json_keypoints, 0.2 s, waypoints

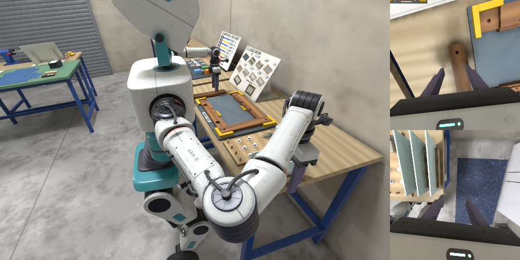R 371 -366 134, 0 0 -100, -1 -100 0, 68. L 407 599 30, 0 0 -100, 2 -100 0, 68. Base. Camera 63 -720 629, 10 81 -58, 98 -18 -7
{"right": {"points": [370.6, -365.6, 254.4, 371.2, -321.7, 134.4, 370.7, -409.4, 134.4]}, "left": {"points": [407.2, 598.9, 150.1, 407.9, 555.3, 30.0, 405.9, 642.9, 30.1]}, "base": [0.0, 0.0, 0.000]}

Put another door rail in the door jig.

{"left": {"points": [390.6, 594.4, 156.1, 391.3, 550.7, 36.0, 389.3, 638.3, 36.1]}}
